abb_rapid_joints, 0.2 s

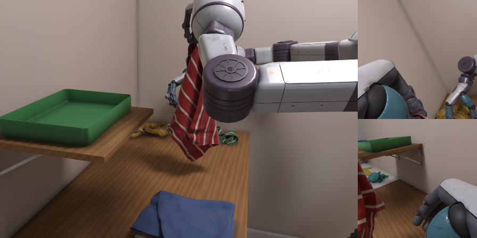R joints 92 59 -86 65 145 -66 -38, 753 -390 259, -32 55 -77, 80 59 10, 44, tips 21 26 153, 30 90 155, 6 90 154. L joints 98 15 -56 102 58 -76 37, 683 -210 571, 16 -27 -95, -70 65 -30, 0, tips 20 -47 153, 30 -62 155, 6 -61 154. Torso joints 525. Base. Camera 468 974 669, 20 -92 -33, -97 -23 4
T_ROB_R: MoveAbsJ [91.9,59.0,-86.3,64.9,144.7,-65.9,-37.7], vmax, fine, tool0;
T_ROB_R: g_MoveTo 43.6;
T_ROB_R: Set_thumb [21.2,25.8,153.2];
T_ROB_R: Set_index [29.6,90.1,154.7];
T_ROB_R: Set_middle [5.8,89.7,154.4];
T_ROB_L: MoveAbsJ [98.2,15.0,-56.5,101.7,58.4,-75.7,36.9], vmax, fine, tool0;
T_ROB_L: g_MoveTo 0.0;
T_ROB_L: Set_thumb [20.0,-46.9,153.2];
T_ROB_L: Set_index [30.0,-62.0,154.6];
T_ROB_L: Set_middle [6.2,-61.0,154.4];
Set_torso [525.2];
Set_base [0.0,0.0,0.0];

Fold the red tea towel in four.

T_ROB_R: MoveAbsJ [92.1,57.2,-85.9,61.0,145.0,-69.1,-37.7], vmax, fine, tool0;
T_ROB_R: Set_thumb [21.7,25.8,152.6];
T_ROB_R: Set_index [29.5,90.1,154.7];
T_ROB_R: Set_middle [5.8,89.8,154.4];
T_ROB_L: MoveAbsJ [98.1,14.6,-55.3,98.5,66.0,-73.9,27.1], vmax, fine, tool0;
T_ROB_L: Set_thumb [22.9,-63.2,147.9];
T_ROB_L: Set_index [29.1,-50.8,150.0];
T_ROB_L: Set_middle [6.7,-55.8,151.6];
